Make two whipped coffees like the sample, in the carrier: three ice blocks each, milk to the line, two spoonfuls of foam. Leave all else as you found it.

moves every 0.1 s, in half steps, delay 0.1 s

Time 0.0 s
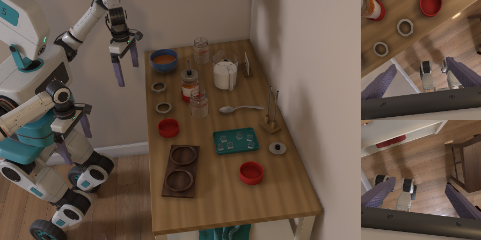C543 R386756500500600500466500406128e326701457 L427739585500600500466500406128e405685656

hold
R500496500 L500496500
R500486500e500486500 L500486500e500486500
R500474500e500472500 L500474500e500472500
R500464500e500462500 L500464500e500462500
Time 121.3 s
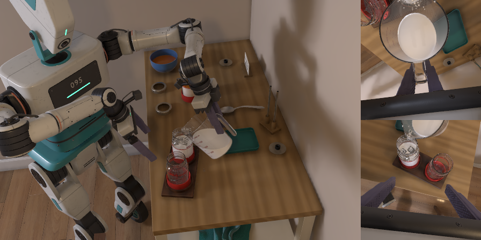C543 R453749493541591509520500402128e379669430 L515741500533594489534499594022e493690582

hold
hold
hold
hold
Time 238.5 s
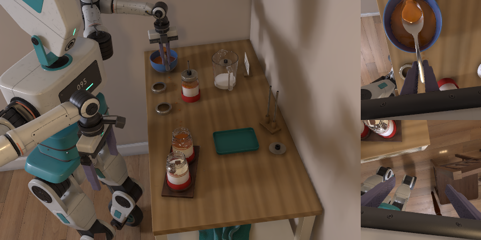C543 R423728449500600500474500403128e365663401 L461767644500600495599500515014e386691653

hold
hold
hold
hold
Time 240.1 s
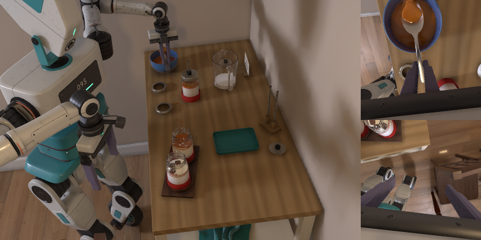C543 R423728449500600500474500403128e365663401 L461767644500600495599500515014e386691653

hold
hold
hold
hold
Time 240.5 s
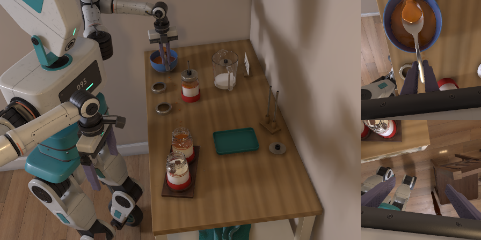C543 R423728449500600500474500403128e365663401 L461767644500600495599500515014e386691653

hold
hold
hold
hold
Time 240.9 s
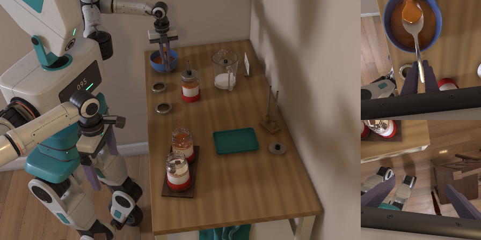C543 R423728449500600500474500403128e365663401 L461767644500600495599500515014e386691653

hold
hold
hold
hold
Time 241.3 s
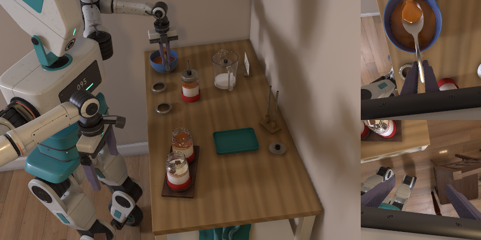C543 R423728449500600500474500403128e365663401 L461767644500600495599500515014e386691653

hold
hold
hold
hold
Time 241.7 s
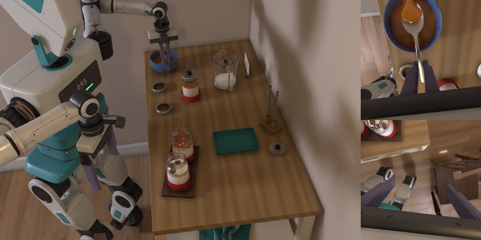C543 R423728449500600500474500403128e365663401 L461767644500600495599500515014e386691653

hold
hold
hold
hold
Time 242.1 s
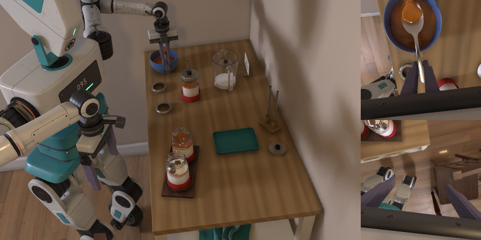C543 R423728449500600500474500403128e365663401 L461767644500600495599500515014e386691653

hold
hold
hold
hold
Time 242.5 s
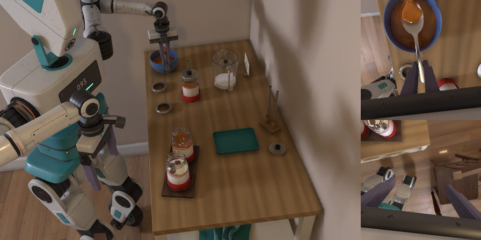C543 R423728449500600500474500403128e365663401 L461767644500600495599500515014e386691653

hold
hold
hold
hold
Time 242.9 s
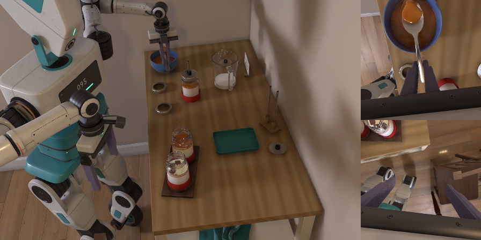C543 R423728449500600500474500403128e365663401 L461767644500600495599500515014e386691653

hold
hold
hold
hold
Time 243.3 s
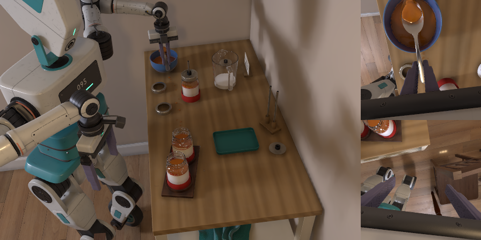C543 R423728449500600500474500403128e365663401 L461767644500600495599500515014e386691653

hold
hold
hold
hold
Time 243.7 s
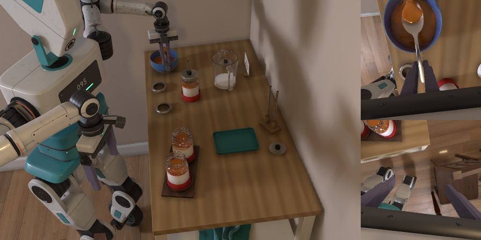C543 R423728449500600500474500403128e365663401 L461767644500600495599500515014e386691653

hold
hold
hold
hold
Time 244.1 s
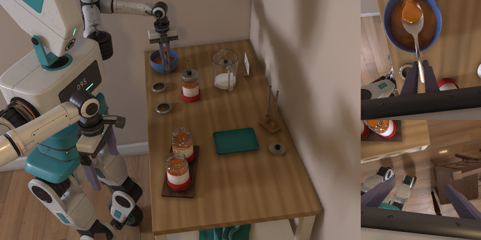C543 R423728449500600500474500403128e365663401 L461767644500600495599500515014e386691653

hold
hold
hold
hold
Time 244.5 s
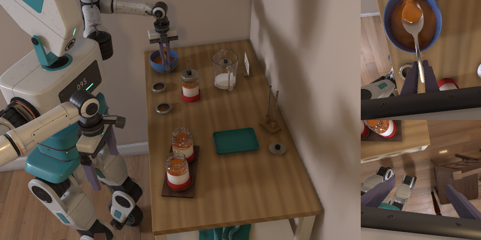C543 R423728449500600500474500403128e365663401 L461767644500600495599500515014e386691653

hold
hold
L501498494502500500500
L505492485506500501500
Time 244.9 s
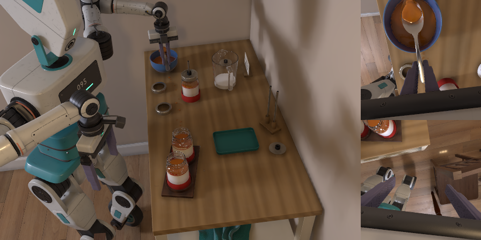C543 R423728449500600500474500403128e365663401 L461767644500600495599500515014e386691653

L507480473
L512466459
L516452442498500500500
L521442428496502498500
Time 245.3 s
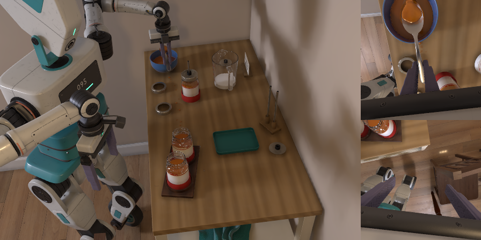C543 R423728449500600500474500403128e365663401 L463761637500600498599501515014e389689653

L526444417e545506509
L527450409496500498500
L530462402
L530476398498502498500
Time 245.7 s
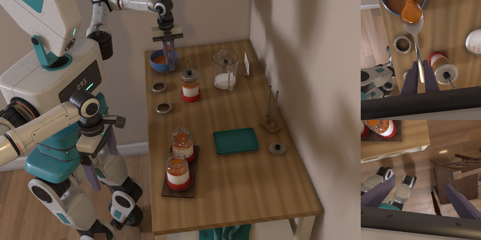C543 R423728449500600500474500403128e365663401 L469750618501600496599499514014e399690655

L529488394
L525496393
L521498391
L515498392498500500500
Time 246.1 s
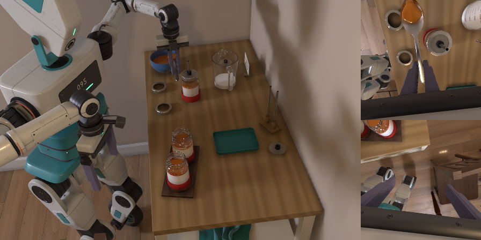C543 R423728449500600500474500403128e365663401 L475747594502600496599499513014e421690654

L511500392
L507500391
L505500391498502500500
L505498389e603518423
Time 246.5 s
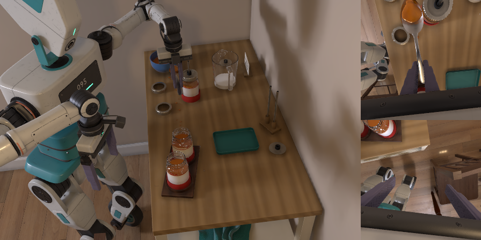C543 R423728449500600500474500403128e365663401 L477747570501600495599499513014e447695644

L503498389e595512412
L501498391
L501500391
L501498389
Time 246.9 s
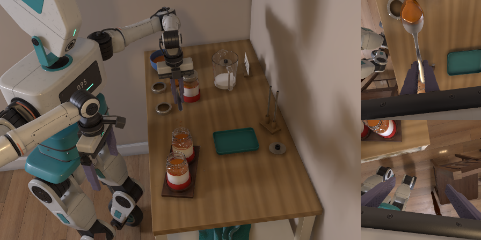C543 R423728449500600500474500403128e365663401 L477747546501600495599499513014e469699625

L501498389
L499500390
L499500390498500500500
L501498391e522478397
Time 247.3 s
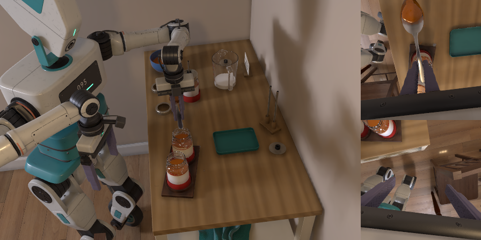C543 R423728449500600500474500403128e365663401 L477747521501600495599500513014e481700600

L501498391e514468402
L501498391e504478401
L501498389e498490400
L503498389e490492401
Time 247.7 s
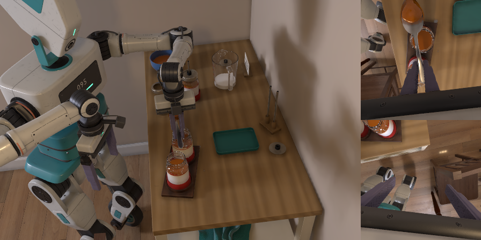C543 R423728449500600500474500403128e365663401 L477747497501600495599500513014e484696576

L501496391494502499500
L502494397492502499500
L503494411
L503498427
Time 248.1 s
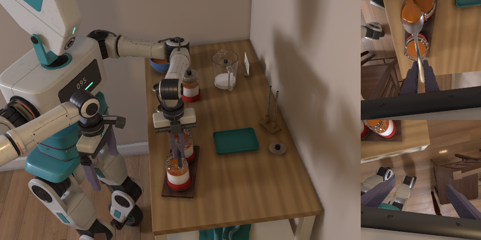C543 R423728449500600500474500403128e366662401 L477746474501600493599500512014e481694555

L502504443502500498500
L503506453504500500500
L502504460502500500500
L502502462
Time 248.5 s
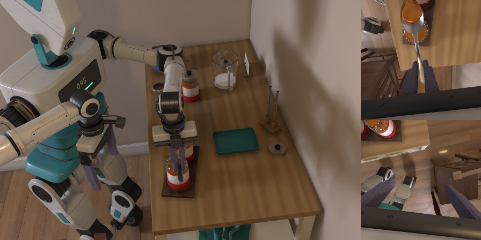C543 R423728449500600500474500403128e366662401 L478747462500600495599500512014e474692541

L502500462496500498500
L500500462
L501508472
L500514482502500500500
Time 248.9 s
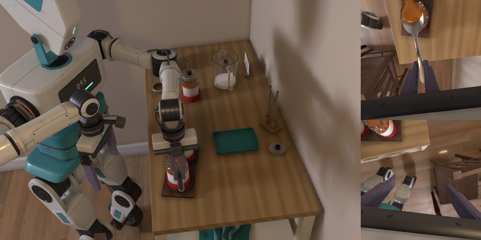C543 R423728449500600500474500403128e365662401 L478747454501600493599500512014e469691533

L501512492
L500504498502500500500
hold
hold
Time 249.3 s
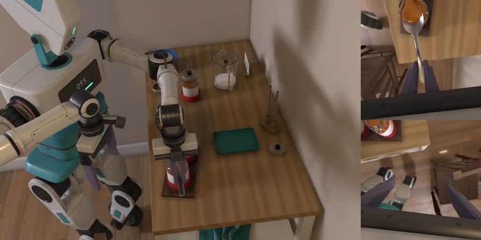C543 R423728449500600500474500403128e365662401 L478749452501600494599500512014e467692530

hold
L500496502496500500500
L500494502492500499500
L500490502486500497500
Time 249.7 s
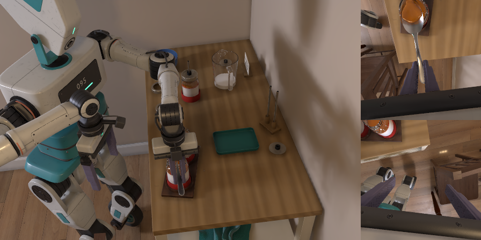C543 R423728449500600500474500403128e365662401 L478748452501600492599500512014e468692530

L500484504478500498500
L501478506470500499500
L501474506464500498500
L499470506461500496500
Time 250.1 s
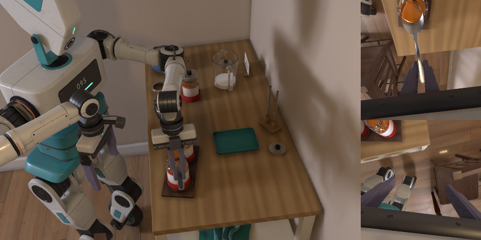C543 R423728449500600500474500403128e365662401 L478745453504596473599500513014e475694542

L497468508459500496500
L498472516457502496500
L496476524457502494500
L495478529457500494500
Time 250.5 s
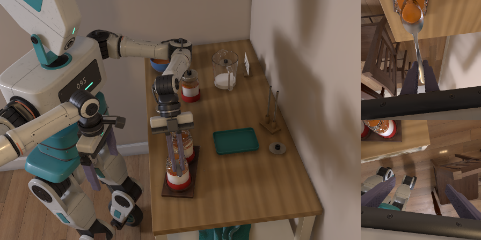C543 R423728449500600500474500403128e365662401 L478738456507582444599500512014e482700563

L495480531457500496500
L495480533457502496500
L495478533459502496500
L495478533459500496500
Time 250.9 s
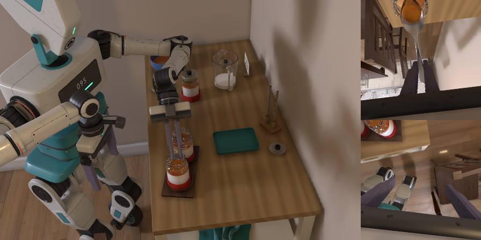C543 R423728449500600500474500403128e365662401 L477733463510559420599500512014e482711586

L495480531461500496500
L495484527467500495500
L496486522474500497500
L497490514482500498500
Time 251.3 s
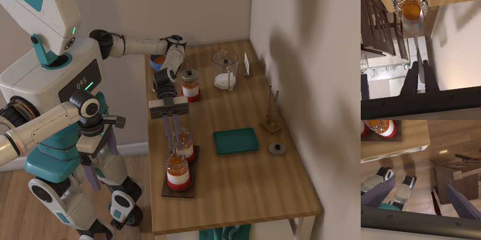C543 R423728449500600500474500403128e365662401 L476729469512535407599500513014e475720604

L499494508490502499500
hold
hold
L500500500500498500500
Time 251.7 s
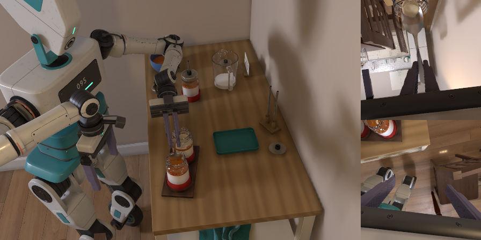C543 R423728449500600500474500403128e365662401 L476728471511528405599500512014e472722609

hold
hold
hold
L500496500
